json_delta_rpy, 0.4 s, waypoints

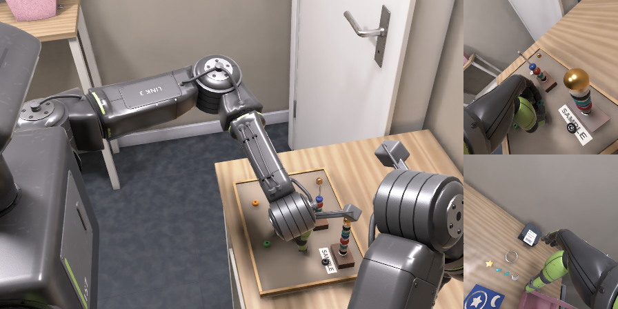R 573 -195 304, 0 0 -100, 100 0 0, 96, tips 15 -12 123, 21 106 124, 4 106 125, -13 107 122, -28 104 102. L 478 149 8, 9 -2 -100, -18 -98 0, 3, tips 17 -32 107, 18 -58 108, 6 -43 74, -10 -40 66, -22 -39 59. Base. Camera 271 -485 853, 9 73 -67, 98 -17 -5

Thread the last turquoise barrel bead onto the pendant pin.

{"right": {"position": {"x": -0.2, "y": 0.9, "z": 0.6}, "rotation": {"roll": 0.0, "pitch": -0.1, "yaw": 0.0}}, "left": {"position": {"x": 0.0, "y": 0.0, "z": 40.0}, "rotation": {"roll": 0.0, "pitch": 0.1, "yaw": 0.0}, "grip": 0.01, "thumb": {"thumb_x": 0.9, "thumb_y": -2.4, "thumb_z": -2.5}, "index": {"index_x": 1.0, "index_y": 3.6, "index_z": -2.3}, "middle": {"middle_x": 0.0, "middle_y": 0.0, "middle_z": -3.0}, "ring": {"ring_x": 0.0, "ring_y": 0.0, "ring_z": -3.0}, "little": {"little_x": 1.0, "little_y": 0.0, "little_z": -3.0}}, "base": {"forward": -0.3, "left": -0.1, "turn_left": 0.0}}
